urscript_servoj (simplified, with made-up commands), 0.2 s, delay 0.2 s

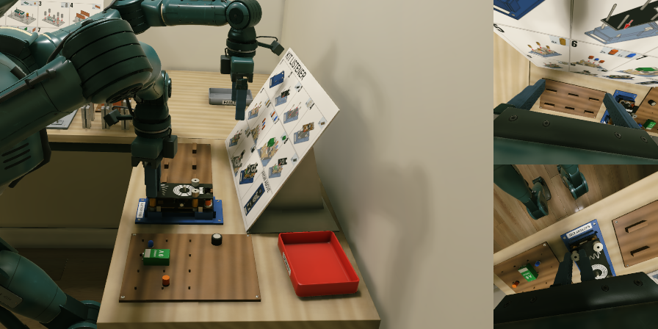R joints 124 4 -114 106 -60 63 100, 344 40 65, 0 1 -100, 21 98 1, 14. L joints 112 44 -101 80 105 -98 35, 525 273 155, 0 0 -100, 0 -100 0, 110. Torso joints 284. Base. Camera 409 -849 584, 12 88 -46, 99 -9 7
right: servoj([2.1583, 0.0722, -1.9948, 1.8511, -1.0529, 1.1013, 1.7416])
right: rq_move(222)
left: servoj([1.9555, 0.7646, -1.7561, 1.3921, 1.8272, -1.7022, 0.6188])
left: rq_move(0)
set_torso([0.284])
set_base([0.000, 0.000, 0.0000])

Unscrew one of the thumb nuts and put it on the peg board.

right: servoj([2.0355, 0.1250, -1.8821, 1.8560, -1.1727, 1.2175, 0.8264])
right: rq_move(233)
left: servoj([1.9554, 0.7642, -1.7563, 1.3932, 1.8269, -1.7019, 0.6203])
set_base([0.000, 0.000, -0.0001])
